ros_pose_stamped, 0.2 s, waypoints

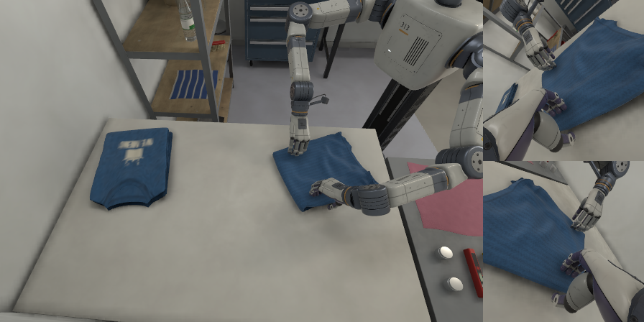R 603 27 839, 16 -6 -99, 33 94 0, 47, tips 15 16 124, 21 77 125, 4 78 125, -12 78 122, -28 80 109. L 652 270 839, 17 -1 -99, 6 100 0, 47, tips 15 -16 124, 21 -78 125, 4 -78 125, -12 -78 122, -28 -80 110. Base. Camera 1064 439 1641, -24 -48 -84, -88 48 -2
right_pose: {position: {x: 0.6030, y: 0.0271, z: 0.8388}, orientation: {x: 0.168, y: 0.982, z: -0.015, w: 0.085}}
right_gripper: {position: 0.0466}
right_thumb: {thumb_x: 0.0147, thumb_y: 0.0160, thumb_z: 0.1243}
right_index: {index_x: 0.0212, index_y: 0.0774, index_z: 0.1250}
right_middle: {middle_x: 0.0040, middle_y: 0.0777, middle_z: 0.1251}
right_ring: {ring_x: -0.0124, ring_y: 0.0780, ring_z: 0.1220}
right_little: {little_x: -0.0276, little_y: 0.0800, little_z: 0.1089}
left_pose: {position: {x: 0.6521, y: 0.2703, z: 0.8391}, orientation: {x: 0.028, y: 0.996, z: -0.003, w: 0.086}}
left_gripper: {position: 0.0467}
left_thumb: {thumb_x: 0.0146, thumb_y: -0.0161, thumb_z: 0.1241}
left_index: {index_x: 0.0213, index_y: -0.0778, index_z: 0.1252}
left_middle: {middle_x: 0.0042, middle_y: -0.0778, middle_z: 0.1254}
left_ring: {ring_x: -0.0123, ring_y: -0.0784, ring_z: 0.1219}
left_little: {little_x: -0.0278, little_y: -0.0797, little_z: 0.1095}
base: {forward: 0.0000, left: 0.0000, turn_left: 0.000}

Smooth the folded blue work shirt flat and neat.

right_pose: {position: {x: 0.6014, y: 0.0271, z: 0.8270}, orientation: {x: 0.166, y: 0.982, z: -0.015, w: 0.085}}
right_gripper: {position: 0.0464}
right_thumb: {thumb_x: 0.0149, thumb_y: 0.0157, thumb_z: 0.1243}
right_index: {index_x: 0.0211, index_y: 0.0775, index_z: 0.1250}
right_ring: {ring_x: -0.0124, ring_y: 0.0782, ring_z: 0.1220}
right_little: {little_x: -0.0276, little_y: 0.0802, little_z: 0.1089}
left_pose: {position: {x: 0.6501, y: 0.2708, z: 0.8276}, orientation: {x: 0.028, y: 0.996, z: -0.003, w: 0.086}}
left_gripper: {position: 0.0471}
left_thumb: {thumb_x: 0.0148, thumb_y: -0.0154, thumb_z: 0.1241}
left_index: {index_x: 0.0213, index_y: -0.0779, index_z: 0.1252}
left_middle: {middle_x: 0.0043, middle_y: -0.0779, middle_z: 0.1254}
left_ring: {ring_x: -0.0122, ring_y: -0.0786, ring_z: 0.1219}
left_little: {little_x: -0.0278, little_y: -0.0799, little_z: 0.1095}
